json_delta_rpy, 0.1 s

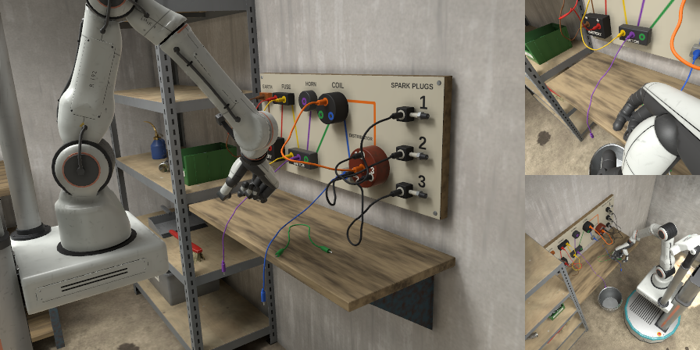R 449 79 916, -37 49 -79, 91 37 -19, 21, tips 24 37 154, 24 97 156, 8 62 105, -14 58 93, -30 55 84. Base. Camera -118 -1049 1315, 49 83 -26, 85 -52 -7

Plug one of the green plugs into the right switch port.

{"arm": {"position": {"x": -2.2, "y": -12.9, "z": -7.5}, "rotation": {"roll": 0.3, "pitch": -1.0, "yaw": 4.3}}}
